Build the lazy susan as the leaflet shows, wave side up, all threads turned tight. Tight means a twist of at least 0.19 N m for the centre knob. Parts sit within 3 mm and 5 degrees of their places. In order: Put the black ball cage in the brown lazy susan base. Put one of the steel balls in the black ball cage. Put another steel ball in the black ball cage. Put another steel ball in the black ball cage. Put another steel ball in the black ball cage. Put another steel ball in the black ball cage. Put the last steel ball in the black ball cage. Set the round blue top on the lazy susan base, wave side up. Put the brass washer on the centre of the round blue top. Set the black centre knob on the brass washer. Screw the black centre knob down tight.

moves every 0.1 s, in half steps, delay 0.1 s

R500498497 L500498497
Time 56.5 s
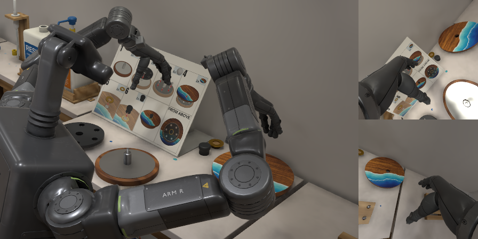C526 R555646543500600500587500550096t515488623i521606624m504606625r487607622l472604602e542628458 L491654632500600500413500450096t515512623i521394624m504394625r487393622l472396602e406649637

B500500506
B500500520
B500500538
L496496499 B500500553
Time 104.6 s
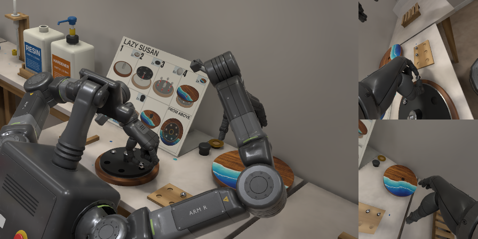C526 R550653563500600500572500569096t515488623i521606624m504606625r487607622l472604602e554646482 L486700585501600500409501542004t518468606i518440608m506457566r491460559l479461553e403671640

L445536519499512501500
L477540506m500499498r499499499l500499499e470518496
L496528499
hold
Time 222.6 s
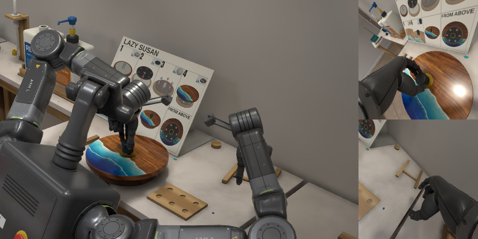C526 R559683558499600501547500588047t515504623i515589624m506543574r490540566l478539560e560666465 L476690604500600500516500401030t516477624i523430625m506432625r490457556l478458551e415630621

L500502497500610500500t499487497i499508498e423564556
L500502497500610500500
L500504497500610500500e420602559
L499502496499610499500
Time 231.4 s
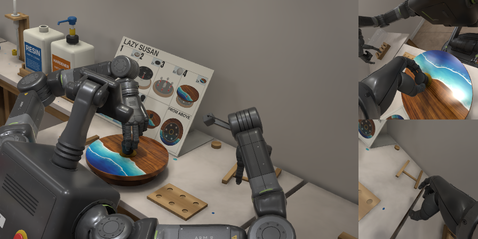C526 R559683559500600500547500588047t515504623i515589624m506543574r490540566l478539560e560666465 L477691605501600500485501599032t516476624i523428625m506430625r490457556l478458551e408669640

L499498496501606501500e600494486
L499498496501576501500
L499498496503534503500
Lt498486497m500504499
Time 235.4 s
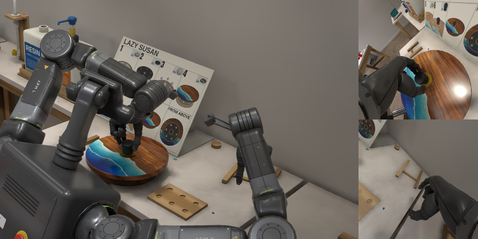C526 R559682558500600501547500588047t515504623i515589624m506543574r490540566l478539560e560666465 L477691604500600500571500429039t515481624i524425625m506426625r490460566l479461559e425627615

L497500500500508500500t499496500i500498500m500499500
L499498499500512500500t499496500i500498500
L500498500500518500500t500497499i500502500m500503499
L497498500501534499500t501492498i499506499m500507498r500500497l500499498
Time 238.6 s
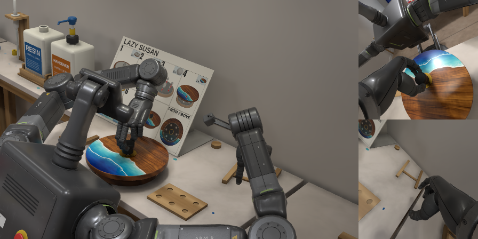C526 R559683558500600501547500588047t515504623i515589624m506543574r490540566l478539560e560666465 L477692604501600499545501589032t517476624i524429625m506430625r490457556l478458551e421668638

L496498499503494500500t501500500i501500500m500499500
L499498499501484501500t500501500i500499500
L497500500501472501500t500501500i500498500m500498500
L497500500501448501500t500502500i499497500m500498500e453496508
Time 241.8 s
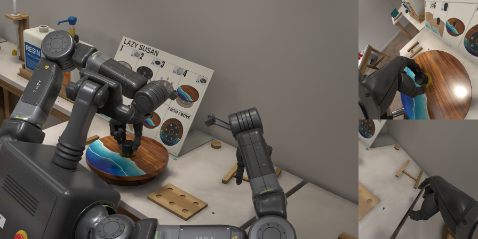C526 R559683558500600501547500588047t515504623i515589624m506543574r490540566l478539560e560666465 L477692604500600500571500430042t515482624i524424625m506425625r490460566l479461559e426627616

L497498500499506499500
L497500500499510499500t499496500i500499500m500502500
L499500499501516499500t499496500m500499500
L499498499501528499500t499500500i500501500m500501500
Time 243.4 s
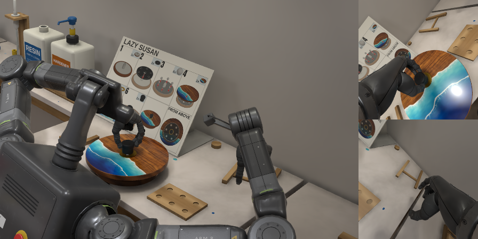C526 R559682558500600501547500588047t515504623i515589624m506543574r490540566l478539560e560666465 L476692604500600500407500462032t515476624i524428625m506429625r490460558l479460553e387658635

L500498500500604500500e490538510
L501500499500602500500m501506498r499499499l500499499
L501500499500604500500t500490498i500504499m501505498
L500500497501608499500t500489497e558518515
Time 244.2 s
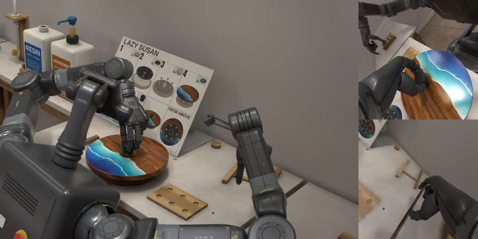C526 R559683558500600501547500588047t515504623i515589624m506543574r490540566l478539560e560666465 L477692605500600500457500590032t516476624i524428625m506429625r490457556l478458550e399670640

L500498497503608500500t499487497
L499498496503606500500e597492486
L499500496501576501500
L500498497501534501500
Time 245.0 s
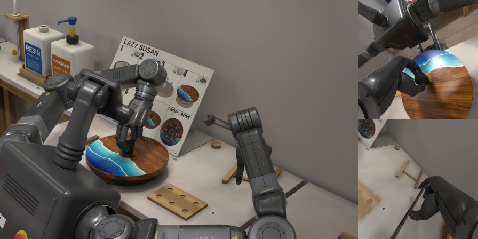C526 R559682558500600501547500588047t515504623i515589624m506543574r490540566l478539560e560666465 L477692604501600499545501589032t516476624i523428625m506430625r490457556l478458550e421669638

L497498497503490500500t500499500i500501500m500501500
L497498497501480501500t500501500i500499500m500499500
L499498499501464501500t500501500i500498500m500498500
L497500500501434501500t500501500i500497500m500497500e445496508
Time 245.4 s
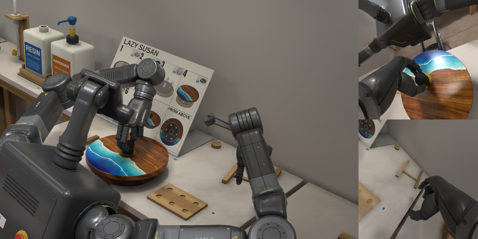C526 R559682558500600501547500588047t515504623i515589624m506543574r490540566l478539560e560666465 L477692604500600499536501593035t516478624i524428625m506429625r490457556l478458550e420669638

L496500501501408499500t501502500i500497500m500497500
L494498500501396499500t501502500m500497500
L494498500500394500500t501502500i499500500e402496500
L497498500500392500500t500502500r500501502l500501501
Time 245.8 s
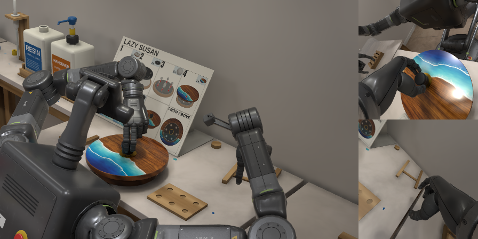C526 R559682558500600501547500588047t515504623i515589624m506543574r490540566l478539560e560666465 L477692604500600500473500596040t516481624i524425625m506425625r490457556l478458550e405669640

L497498500499392499500m500499500r500502504l501502502
L499496499499392499500t499501500i501499500r500501503l500502505
L497496497499392499500r500502506l500501504e440482484
L497498497500396500500r500501505l500501506
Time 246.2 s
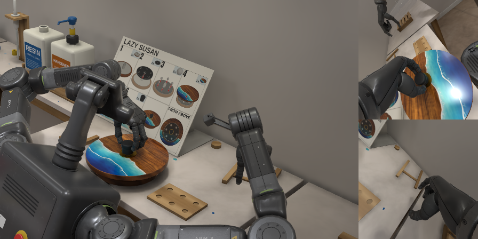C526 R559682558500600501547500588047t515504623i515589624m506543574r490540566l478539560e560666465 L477692605500600500413500550042t516482624i523425625m506424625r490458559l478461554e387667638

L497498497500398500500r500500504
L500500497500396500500r500500502l501500504e508458491
L500498497500396500500r500500502
L500496497500394500500
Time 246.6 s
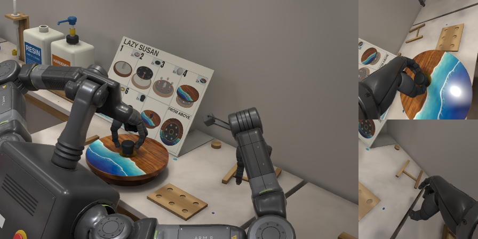C526 R559683558500600500547500588047t515504623i515589624m506543574r490540566l478539560e560666465 L477692604500600500402500479043t515482624i524424625m506424625r490459564l479461559e383660635

L500496497500394500500
L500496497500392500500r500500501e599440487
L500498497500394500500
L500498497500392500500e600432463
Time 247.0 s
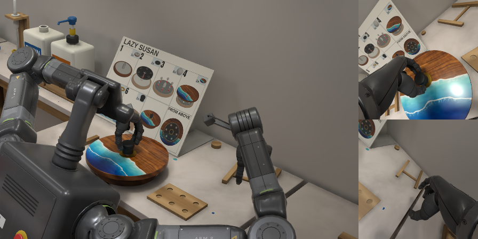C526 R559682558500600501547500588047t515504623i515589624m506543574r490540566l478539560e560666465 L477692604500600499451500413043t515482624i524424625m506424625r490459566l479461560e402645632

L500498497500392500500
L499496499499392501500e587452456
L499500499499392501500e576458457
L499500499499392501500e562450445
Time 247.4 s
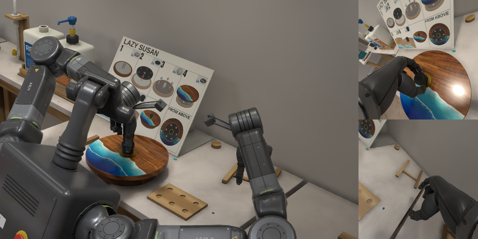C526 R559682558500600501547500588047t515504623i515589624m506543574r490540566l478539560e560666465 L477692604500600499526499403043t515482624i524424625m506424625r490459566l479461560e419634623

L499498499500396500500e549454444
L500496500500428500500e529470461
L499498501500468500500
L497498500
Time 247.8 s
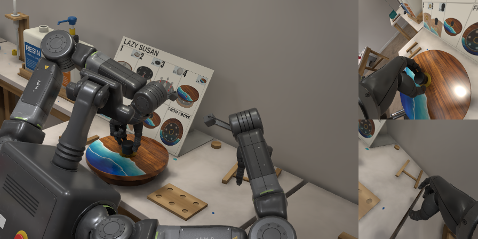C526 R559683558499600501547500588047t515504623i515589624m506543574r490540566l478539560e560666465 L477692604500600500571500430043t515482624i524424625m506424625r490459566l479461560e426627615

hold
hold
L497498500500502500500t500496500i500504500m500505500
L497498500500504500500t500495500
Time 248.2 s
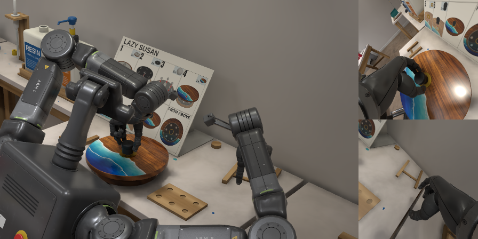C526 R559683558500600501547500588047t515504623i515589624m506543574r490540566l478539560e560666465 L477692604500600500571500429041t515482624i524425625m506425625r490459566l479461560e426627615

L497498500500508500500m500505500
L499498499501510499500t500496500i500499500m500500499
L499498499501516499500t499500500i499500500m500501499
L499498499500526500500t500495499i499502500m500504499r500500499l500500499
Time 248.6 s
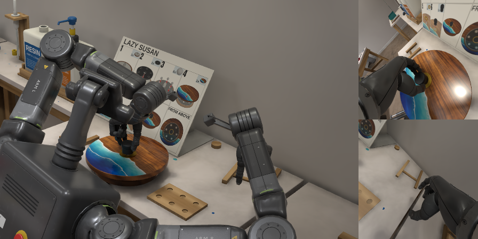C526 R559683558500600501547500588047t515504623i515589624m506543574r490540566l478539560e560666465 L477692604500600500567500425035t516477624i524426625m506427625r490459566l479461560e425627615

L497498500500558500500t500490498i499506500m500507499r500500497l500500497
L497498500500588500500t501487497i499507499m500508498
L497498500500606500500r500500497l501500497e434522536
L497500500500608500500t501487497i500508499m500509498r500500497l501499498
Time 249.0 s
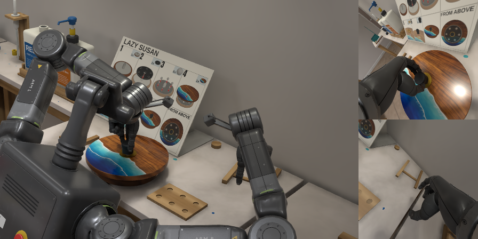C526 R559683558499600501547500588047t515504623i515589624m506543574r490540566l478539560e560666465 L477692604500600500526500403032t515475624i523427625m506429625r490459563l479461557e420628619

L499498499500608500500l501499498e420560556
L499498499499608499500i500507499r500500497l500500498e417586562
L499500499499608499500t501487497l500500498e419602558
L499500499500608500500r500500497l500500498
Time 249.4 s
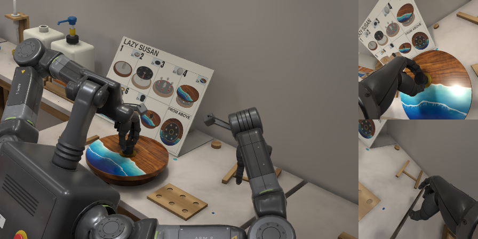C526 R559683558500600501547500588047t515504623i515589624m506543574r490540566l478539560e560666465 L477692604500600499443500418032t515476624i524428626m506429626r490459560l479460554e399645632

L499500499500608500500
L499500499500608500500r500499498l500499498
L500500500500608500500e448562508
L500500500501606499500
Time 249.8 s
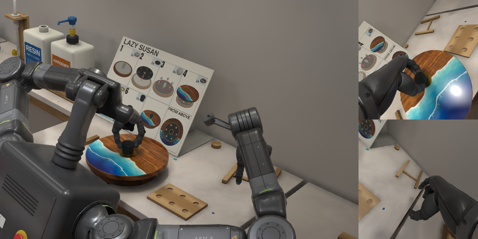C526 R559682558500600501547500588047t515504623i515589624m506543574r490540566l478539560e560666465 L477692604500600500404499471032t515476624i524429625m506430626r490459558l479459552e387658635

L500500500501604499500r499499499l500499499
L500500500500602500500
L501500499500604500500e540520514
L500500497500608500500
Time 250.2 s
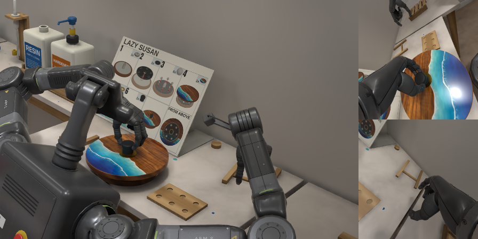C526 R559682558500600501547500588047t515504623i515589624m506543574r490540566l478539560e560666465 L477692605500600500415500552032t516476624i524429625m506430625r490458556l478458551e386667638

L500500497500608500500
L500500497500610500500e589510512
L500500497501610499500
L500500497503610500500e600492497
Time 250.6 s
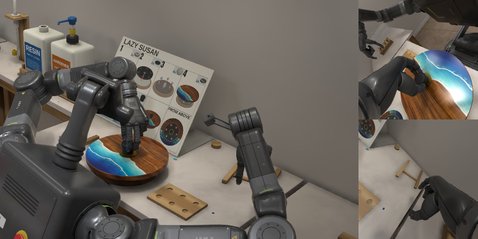C526 R559683558500600500547500588047t515504623i515589624m506543574r490540566l478539560e560666465 L477692605501600499466501594032t516476624i524429625m506430626r490458556l478458551e398669640

L500500497503608500500
L500500497503606500500e597492486
L499500499501574501500
L499498499503534503500t498486497m500506498r500499499
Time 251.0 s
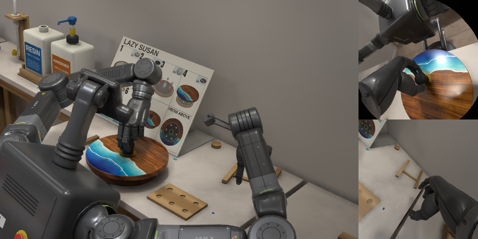C526 R559683558500600501547500588047t515504623i515589624m506543574r490540566l478539560e560666465 L477692604501600499538501592032t517477624i524429625m506431626r490458556l478458551e417668639

hold
hold
hold
L499500499500496500500t499491498i499504499m500504498
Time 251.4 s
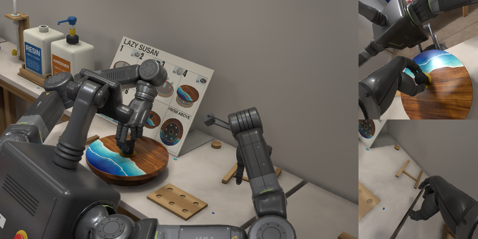C526 R559682558500600501547500588047t515504623i515589624m506543574r490540566l478539560e560666465 L477692604500600499545500589032t516476624i524429625m506430626r490457556l478458551e421668638

L499500499500490500500t500499500i500501500m500501500
L499498499500480500500t500501500i500499500m500499500
L499498499501464499500t501501500i500498500m500499500
L497500500501436499500t501502500i500497500m500498500e444500509
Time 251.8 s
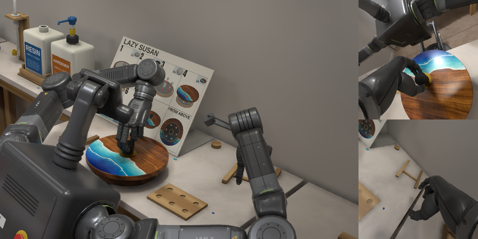C526 R559683558499600501547500588047t515504623i515589624m506543574r490540566l478539560e560666465 L477692604500600500531500595035t516479624i524428625m506429626r490457556l478458551e418668639

L496498501500410500500t501502500i500497500m500497500
L496498501499396501500t501504500i500497500m500496500e405498505
L497496500499394499500t500503500m500496500r500501502l500501501
L496498499499392499500t499502500r500503503l501503503e404494493
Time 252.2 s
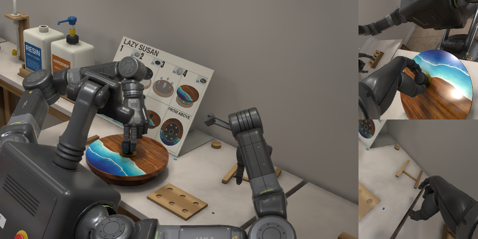C526 R559682558500600501547500588047t515504623i515589624m506543574r490540566l478539560e560666465 L477692605500600500463500593042t517482624i524424625m506425626r490457556l478458551e400668640

L496498499499394499500r500502506l500501504
L499498499500394500500r500501504l500501503
L499498499500394500500r500500503l500500502e445482482
L500496497499396499500r500499504l500500503
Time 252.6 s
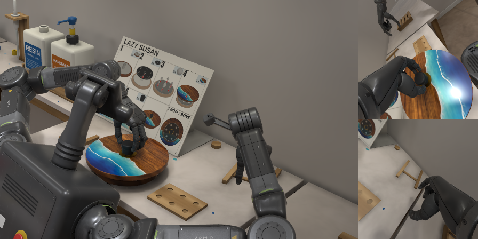C526 R559683558500600501547500588047t515504623i515589624m506543574r490540566l478539560e560666465 L477693605499600500409499542043t516482624i524424625m506424626r490460561l478460555e384665637

L499496496499396499500
L499496496500396500500l500500503e508458491
L497498497500396500500r500500502l501500502
L500498497500394500500
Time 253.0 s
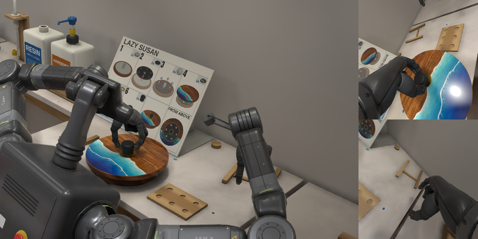C526 R559682558500600501547500588047t515504623i515589624m506543574r490540566l478539560e560666465 L477692604500600500402500479043t516482624i524424625m506424626r490459565l478460558e383660635

L500500497500394500500r500501501e581444495
L501498499500394500500l501501501
L501496499500392500500
L500496497500392500500e600430463
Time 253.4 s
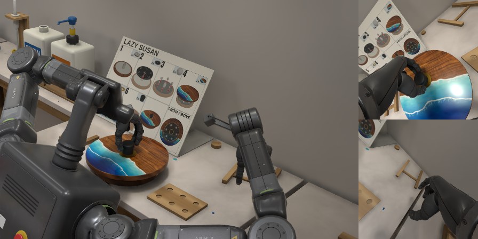C526 R559683558500600500547500588047t515504623i515589624m506543574r490540566l478539560e560666465 L477692604501600500452500412043t516482624i524424625m506424626r490460566l479461560e402645632

L499498496499392501500e593434454
L499498499499392501500
L500500500499392501500e579466459
L500498500501394501500e564458451
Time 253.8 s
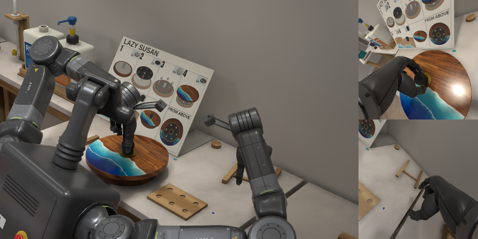C526 R559683558500600501547500588047t515504623i515589624m506543574r490540566l478539560e560666465 L477692604500600499517499401043t516482624i524424625m506424626r490460566l479461560e416635625

L499498499501396501500e550454446
L499496499500428500500
L499498499499468499500
hold
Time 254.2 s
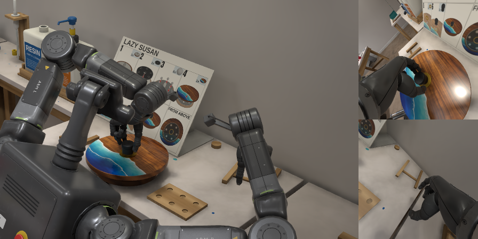C526 R559683558499600501547500588047t515504623i515589624m506543574r490540566l478539560e560666465 L477692604500600500570500429043t516482624i524424625m506424626r490460566l479461560e426628616

hold
hold
L497498500500504500500t499495500i500505500m500505500
L497498500500506500500
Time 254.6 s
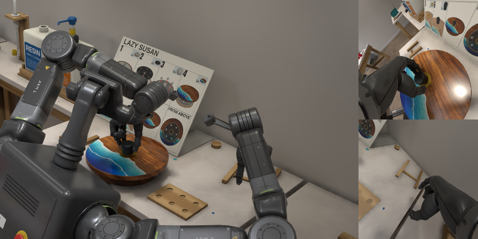C526 R559682558500600501547500588047t515504623i515589624m506543574r490540566l478539560e560666465 L477692604500600500571500429042t515482624i524425625m506424626r490460566l479461560e426628616

L497498500500508500500t500495500i500505500m500506500
L499498499501510499500t500496500i500501500m500501500
L499498499501514499500t500496500
L499498499500526500500t500496499i499504499m500504499
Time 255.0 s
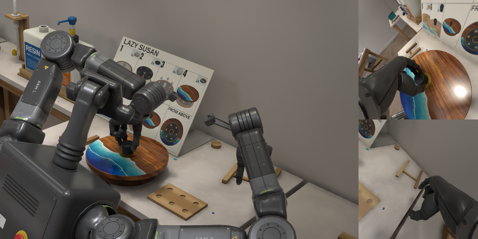C526 R559682558500600501547500588047t515504623i515589624m506543574r490540566l478539560e560666465 L477692604500600500566500425035t515477625i524427626m506427626r490460566l479461560e425628616

L499498501500556500500t501487497i499510498m500509497r500500497l500500498
L497500500500588500500t502478493i498515496m500514495l500500497e454510525
L497498500500604500500t502476493m500514495r500500497l501500497
L497498500500608500500i498514497r500500497l501499497
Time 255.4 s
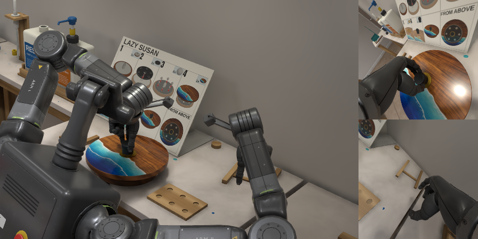C526 R559682558499600501547500588047t515504623i515589624m506543574r490540566l478539560e560666465 L477692604500600500525500403031t515475624i524429625m505429625r490460564l479461558e420629619

L499498499500606500500r500500497
L499498499500606500500l500500498e417576556
L499498499500608497500r500500497l500500498e416602558
L499498501499606499500
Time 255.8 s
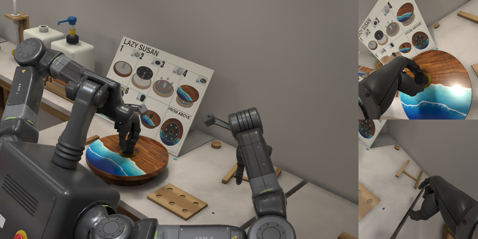C526 R559683558499600501547500588047t515504623i515589624m506543574r490540566l478539560e560666465 L477692604500600500451499413031t515475624i524429625m505430625r490460561l479461555e404639629

L499498501500606500500r500499497l500499498
L499500499503608500500t502475492l500499498
L499500499501606499500
L500498500500604500500i499513497r500499498
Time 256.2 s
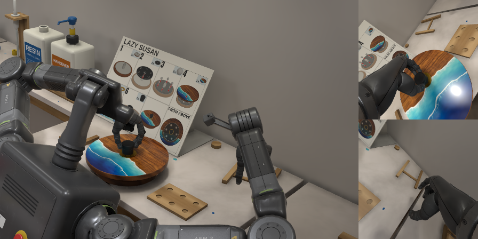C526 R559682558500600501547500588047t515504623i515589624m506543574r490540566l478539560e560666465 L477692604500600500404500471031t515476624i523429625m505430625r490459558l479460552e387658635

L500498500500602500500l500499499e489536509
L500498500501602499500
L500498500501606499500r499498499
L500500500501606499500e555518515
